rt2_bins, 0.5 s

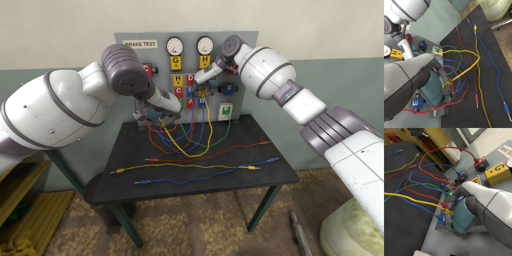R 960 -90 206, 26 0 -97, 2 100 0, 2, tips 25 42 133, 29 73 136, 9 56 79. L 709 86 222, 29 30 -91, -51 85 12, 0, tips 25 -44 133, 27 -72 135, 9 -56 78. Base. Head -3 38. Camera 255 -4 556, 79 -3 -62, -4 -100 0

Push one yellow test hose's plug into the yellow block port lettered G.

0 113 127 126 127 99 145 232 127 124 128 126 133 127 128 128 138 128 128 128 128 128 128 255 128 128 128 128 128 128 128 128 128 128 128 128 128 128
